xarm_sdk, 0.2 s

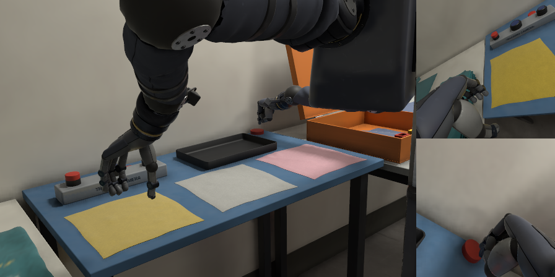R 561 -600 52, 40 -21 -89, 79 -40 46, 0, tips 24 45 83, 17 49 125, 6 43 76, -10 40 68, -22 38 60. L 385 326 142, 0 -1 -100, -100 0 0, 57, tips 15 -10 124, 21 -83 126, 4 -83 125, -13 -83 122, -28 -85 109. Base. Camera -148 879 441, 53 -81 -26, -84 -53 -6
right.set_servo_cartesian([561.4, -599.9, 52.1, 152.9, 0.1, 63.0])
right.set_gripper_position(0)
right.move_thumb(23.6, 44.8, 82.8)
right.move_index(17.0, 48.9, 124.9)
right.move_middle(5.9, 43.5, 75.9)
right.move_ring(-9.9, 40.2, 68.2)
right.move_little(-22.5, 38.2, 60.2)
left.set_servo_cartesian([385.3, 325.8, 142.3, 179.9, -0.3, -90.0])
left.set_gripper_position(508)
left.move_thumb(15.1, -10.4, 124.1)
left.move_index(20.9, -82.8, 125.6)
left.move_middle(3.8, -82.8, 125.3)
left.move_ring(-12.5, -83.3, 121.8)
left.move_little(-27.7, -84.9, 109.4)
base.move(0.0, 0.0, 0.0)

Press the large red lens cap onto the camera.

right.set_servo_cartesian([572.0, -605.1, 43.4, 152.4, -0.1, 63.0])
right.move_thumb(22.5, 43.8, 80.8)
right.move_index(16.8, 48.0, 124.8)
right.move_middle(6.1, 43.8, 74.2)
right.move_ring(-10.0, 40.4, 66.5)
right.move_little(-22.3, 38.2, 60.2)
left.set_servo_cartesian([385.6, 325.8, 142.5, 179.9, -0.3, -90.0])
left.set_gripper_position(507)
left.move_index(21.0, -83.0, 125.7)
left.move_middle(3.8, -83.0, 125.4)
left.move_ring(-12.5, -83.8, 121.9)
left.move_little(-27.7, -85.0, 109.4)
